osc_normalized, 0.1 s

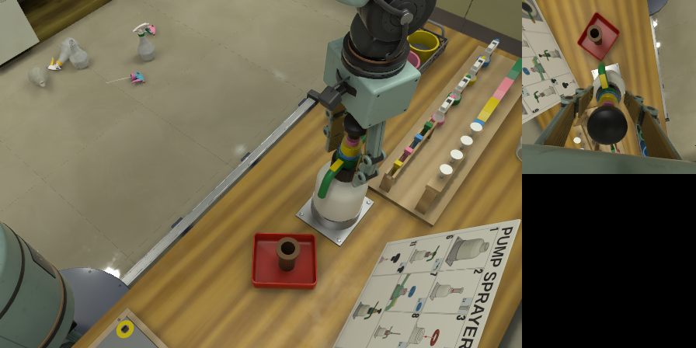R 631 -499 958, 0 0 -100, 42 91 0, 80. Base. Camera 176 -671 1597, 42 36 -83, 62 -78 -2

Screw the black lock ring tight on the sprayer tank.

[-0.003, 0.001, 0.100, 0.000, 0.000, 0.000, 0.10, 0.000, 0.000, 0.000]
